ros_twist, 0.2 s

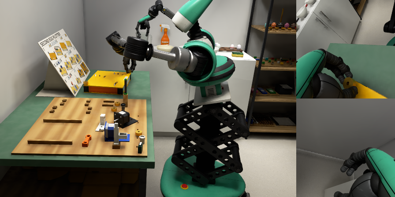R 475 -417 1052, 0 0 -100, 98 -20 0, 40, tips 15 19 125, 23 74 126, 6 74 125, -10 40 66, -22 39 60. L 463 -3 909, 0 0 -100, 53 85 0, 14, tips 21 -30 124, 24 -60 124, 6 -57 124, -10 -43 56, -22 -42 51. Base. Camera 63 1509 1378, 17 -91 -38, -98 -20 3

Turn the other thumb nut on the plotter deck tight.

right_twist: {linear: {x: 0.000, y: 0.000, z: 0.000}, angular: {x: 0.00, y: 0.00, z: 0.00}}
right_gripper: {position: 0.040}
right_thumb: {thumb_x: 0.000, thumb_y: 0.000, thumb_z: 0.000}
right_index: {index_x: 0.000, index_y: 0.000, index_z: 0.000}
right_middle: {middle_x: 0.000, middle_y: 0.000, middle_z: 0.000}
right_ring: {ring_x: 0.000, ring_y: 0.000, ring_z: 0.000}
right_little: {little_x: 0.000, little_y: 0.000, little_z: 0.000}
left_twist: {linear: {x: -0.005, y: -0.004, z: -0.001}, angular: {x: 0.00, y: 0.00, z: -0.27}}
left_gripper: {position: 0.000}
left_thumb: {thumb_x: 0.000, thumb_y: 0.000, thumb_z: 0.000}
left_index: {index_x: 0.000, index_y: 0.000, index_z: 0.000}
left_middle: {middle_x: 0.000, middle_y: 0.000, middle_z: 0.000}
left_ring: {ring_x: 0.000, ring_y: 0.000, ring_z: 0.000}
left_little: {little_x: 0.000, little_y: 0.000, little_z: 0.000}
cmd_vel: {linear: {x: 0.000, y: 0.000}, angular: {z: 0.00}}
